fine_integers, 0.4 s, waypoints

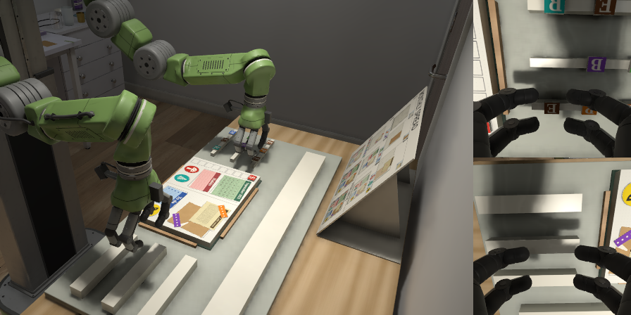R 548 -246 104, 0 0 -100, -1 100 0, 47, tips 18 -31 131, 18 32 131, -18 32 130, -18 -31 131. L 575 229 53, 0 0 -100, -1 100 0, 28, tips 19 22 130, 18 -22 131, -18 -22 130, -18 22 130. Base. Camera 946 -702 657, -35 77 -53, 90 43 5
54840,-24564,10355,161,-31397,2,4690,1806,-3125,13107,1842,3165,13063,-1842,3153,13040,-1842,-3150,13052,57462,22917,5285,86,-31408,-13,2798,1856,2178,13034,1842,-2219,13084,-1842,-2190,13041,-1842,2154,13023,0,0,0

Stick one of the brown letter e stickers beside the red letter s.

54840,-24576,10346,160,-31397,1,4735,1774,-3134,13029,1842,3155,13070,-1842,3127,13032,-1842,-3124,13044,57505,22903,2639,298,-31389,-14,2790,1856,2243,13038,1842,-2194,13073,-1842,-2200,13033,-1842,2089,13012,-21,8,0
